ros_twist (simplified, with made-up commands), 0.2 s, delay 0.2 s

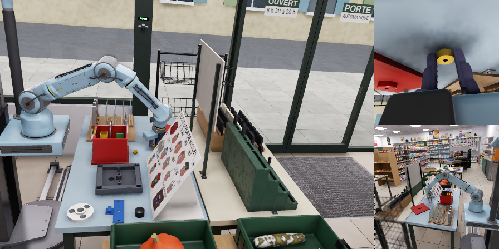R 637 -104 821, -11 21 -97, -88 -47 0, 24. Base. Camera 433 -1578 1625, 22 88 -42, 98 -20 9

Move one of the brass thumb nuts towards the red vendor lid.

twist: {linear: {x: -0.004, y: -0.002, z: -0.006}, angular: {x: 0.00, y: 0.00, z: 0.00}}
gripper: {position: 0.000}
cmd_vel: {linear: {x: 0.000, y: 0.000}, angular: {z: 0.00}}
